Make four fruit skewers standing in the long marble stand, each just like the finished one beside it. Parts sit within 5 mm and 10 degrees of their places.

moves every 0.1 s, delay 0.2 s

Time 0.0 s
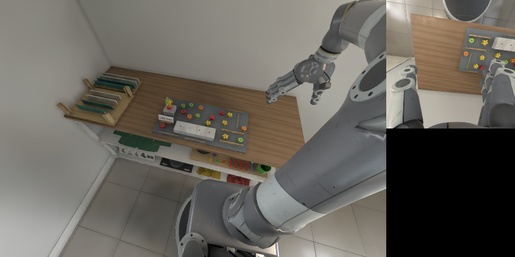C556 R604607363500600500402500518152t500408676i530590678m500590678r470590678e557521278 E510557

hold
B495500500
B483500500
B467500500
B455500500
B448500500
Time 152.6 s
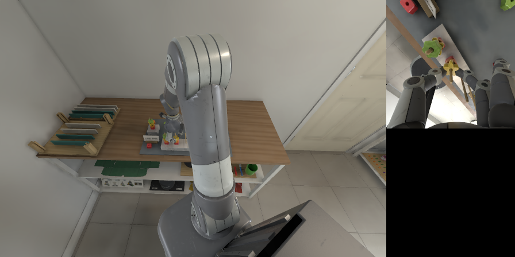C548 R475667383500600500562500579017t500479676i530606672m500519678r470595676e501529317 E467549

R500479500t500496500i500498502m500504500
R500465501t500491500i500509494m500508500r500514492
R500457504500498500500r500519489
R496468520500497500500i500516488r500520488
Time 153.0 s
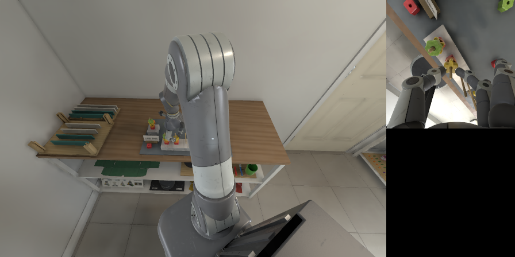C548 R475662383500600500562500579022t500476676i530606671m500522679r470595676e502527314 E467549

R492488537500496500500i500511491r500517488
R490509547499497500500i500509492r500512491
R490522548499497500500r500508493e490523548
R491528547500497500500i500505496
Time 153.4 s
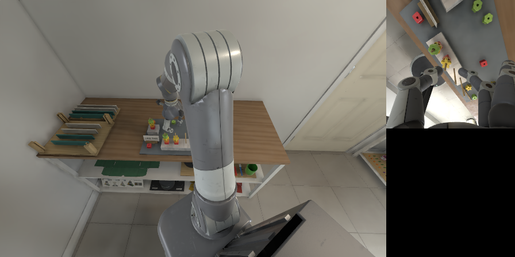C548 R473650391500600501559499581036t500469676i530619662m500529679r470616664e503527314 E467549

R491530546501498500500r500502498
R491531545501498500500
R490530544501497501500
R492528542
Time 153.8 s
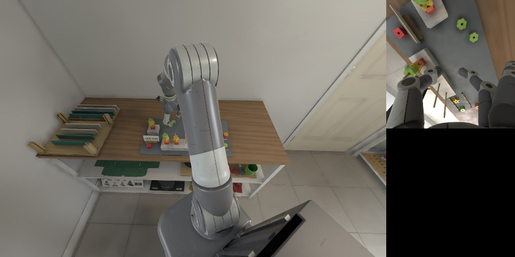C548 R469662414501600499555501584037t500469676i530624658m500529679r470624657e497542338 E467549

R493525537502498500500
R494520529502498500500
R495515521
R498508511
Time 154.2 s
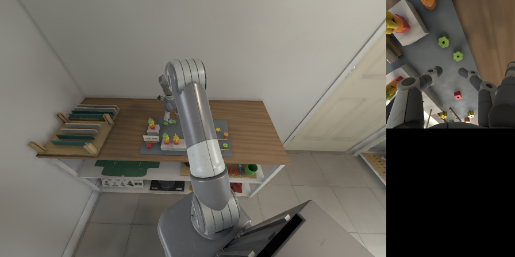C548 R466673429500600499552501585037t500469676i530625657m500529679r470625657e494554349 E467549

R499502503
hold
hold
R499510500
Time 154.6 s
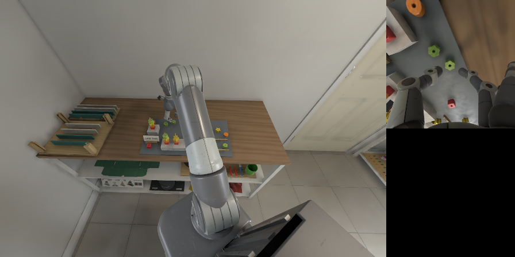C548 R465677435500600500552500586037t500469676i530625657m500529679r470625657e493559354 E467549

R499519500500501500500
R500522500
R500518501
R500510500
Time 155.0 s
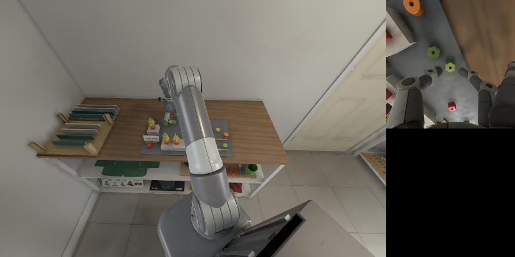C548 R464682435500600500552500585037t500469676i530625657m500529679r470625657e492562356 E467549

R500503500
hold
hold
Rt500505500m500495500
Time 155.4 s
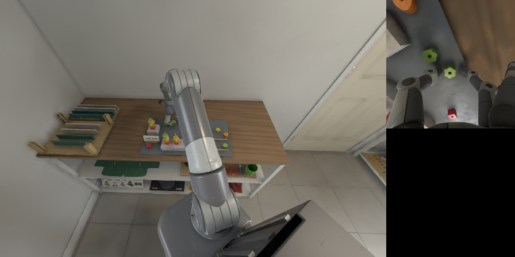C548 R464686435500600500552500585037t500469676i530625657m500529678r470625657e491563357 E467549

Rm500494500
Rt500505500
Rt500505500m500494500
Rt500505500m500494500
Rt500505500m500494500
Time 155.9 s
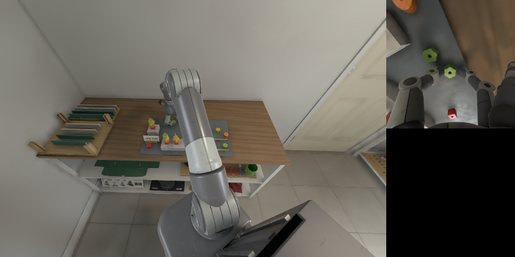C548 R464686435500600500552500585028t500473676i530625657m500524678r470625657e491563357 E467549

Rt500502499i500499501m500496498r500499501
Rt500504498i500496503m500491496r500495504
Rt500507497i500493506m500487495r500493506
Ri500493506r500493506
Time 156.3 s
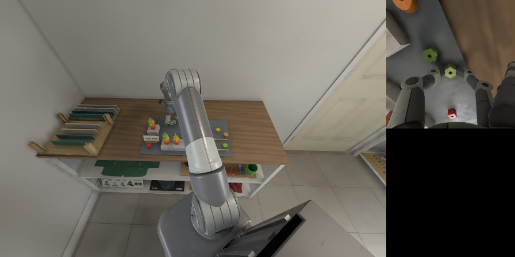C548 R464686436500600500552500585023t500475676i530625657m500521679r470625657e492563357 E467549

R500498500t500508497i500492506r500492506
R500490500i500492506r500492506
R500480499i500492506r500492506
R501469496500496500500i500492505r500492505
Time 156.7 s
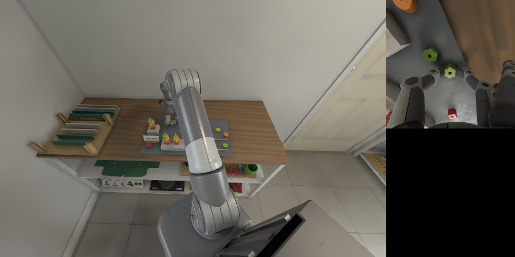C548 R464685435500600500552500585021t500476675i530616664m500520678r470616664e492562356 E467549

R502462491500492500500t500507498i500492505r500492505
R505462479500490500500i500492505r500492505
R508467465499489500500i500492504r500492505
R510471457499488500500r500493504e517465467
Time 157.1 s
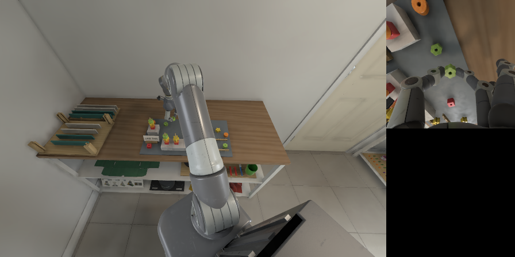C548 R465673433500600501547499588020t500476675i530607670m500520678r470607670e493556351 E467549

R511474456499488500500
R512477455499489499500i500495502
R510478454499489499500
R510478455499489500500
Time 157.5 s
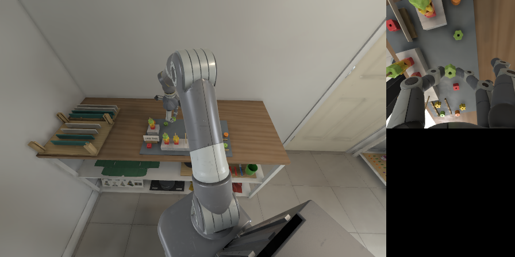C548 R468660417499600501531499595021t500476675i530599674m500520678r470599675e500540337 E467549

R511479456499489500500i500498501r500498500
R510481461499491500500
R507484467499492500500r500498501
R505488475498494499500r500498501
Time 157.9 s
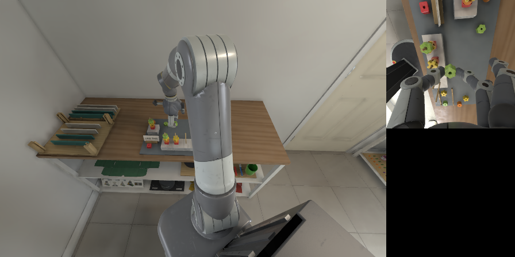C548 R473650397500600501514499599021t500476675i530595676m500520678r470598675e505529318 E467549

R505492482498496499500
R502496491499498500500
R501499497
R500500500
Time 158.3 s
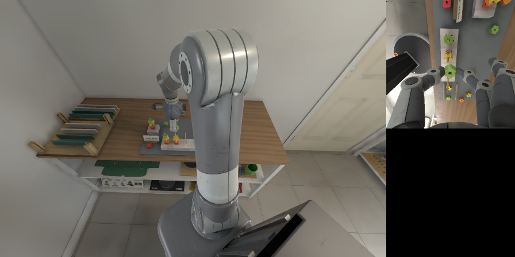C548 R475644385500600501505499600021t500476675i530595676m500520678r470595676e508524307 E467549

hold
R499501500
R496507500
R494514500
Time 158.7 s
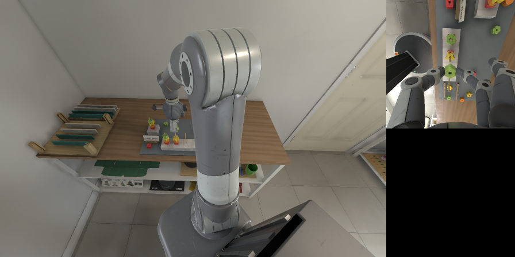C548 R476644384500600500504500600021t500476675i530595676m500520678r470595676e508524306 E467549

R495516499
R497515499
R499512500
R500512500
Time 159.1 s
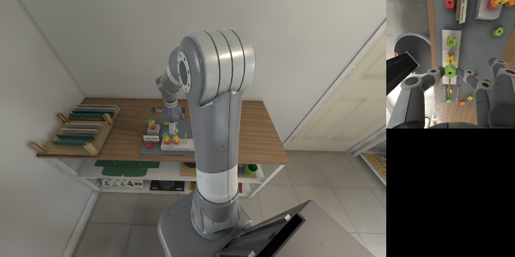C548 R474649384500600500504500600021t500476675i530595676m500520678r470595676e507525309 E467549

R500518500
R500523500
R500521501
R500514500
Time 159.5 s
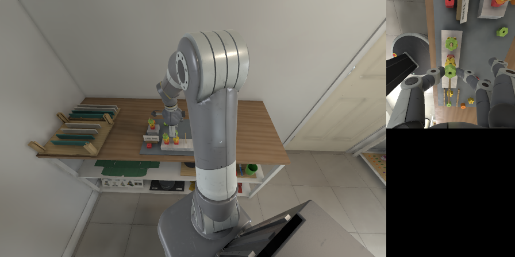C548 R473656384500600500504500600021t500476675i530595676m500520678r470595676e506526313 E467549

R500507499
hold
hold
Rt500505498m500491497
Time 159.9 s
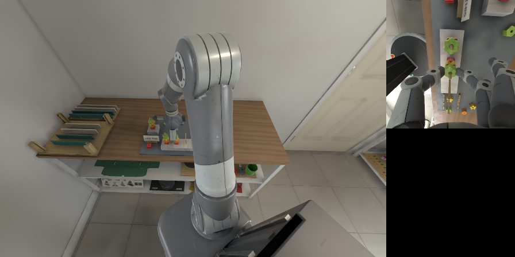C548 R473662384500600500505500600021t500476675i530595676m500520678r470595676e505528317 E467549

Rt500502499m500497499
Rt500499500m500501500
R500498500t500498500m500502500
R500490500t500497500m500503500
R500481500t500496500m500504500
R501468501t500493500i500514492m500508500r500515492
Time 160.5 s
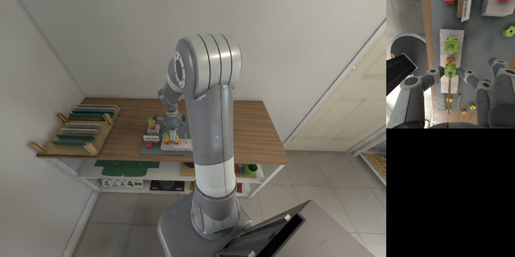C548 R473662384500600500504500600025t500474675i530595676m500522678r470595676e505528315 E467549

R504461505500501500500t500496500i500517491m500506500r500520489
R516472517i500517490r500520488
R529491529499502500500i500515490r500516489
R535506536499502500500i500513490r500511491
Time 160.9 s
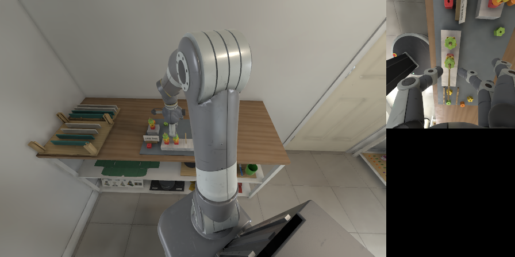C548 R475648386500600501505499600037t500469676i530607670m500529678r470610669e507525310 E467549

R535515536500502500500i500510492r500508493
R532520534i500507494e509513532
R532524533500501499500i500504497r500505496
R530530530500502499500
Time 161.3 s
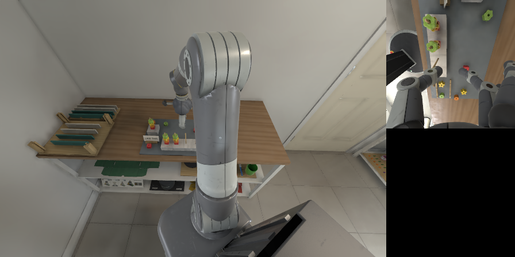C548 R489651401499600500508500600037t500469676i530621659m500529678r470620661e510530322 E467549

R525534526501502500500
R518536519
R512536513501501500500
R506531507
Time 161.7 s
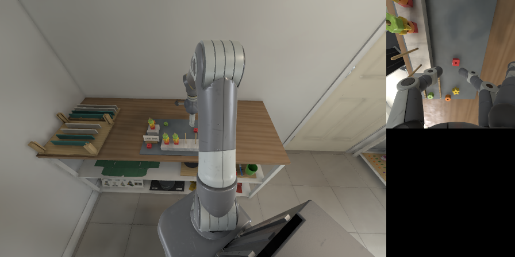C548 R502664413500600499510501599037t500469676i530625657m500529678r470625657e513538336 E467549

R502522503
R501511500
R500503499501501500500
hold
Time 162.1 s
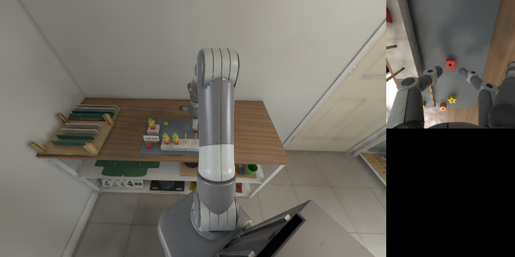C548 R504676416500600499511501599037t500469676i530625657m500529678r470625657e514543342 E467549

hold
R500509500500501500500
R500518500500502500500
R500522500
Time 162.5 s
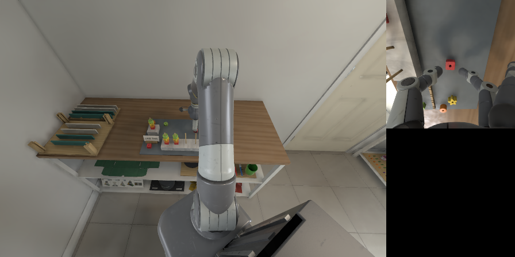C548 R504677416500600500512500599037t500469676i530625657m500529678r470625657e514543342 E467549

R500518500
R500510500
hold
R500500500
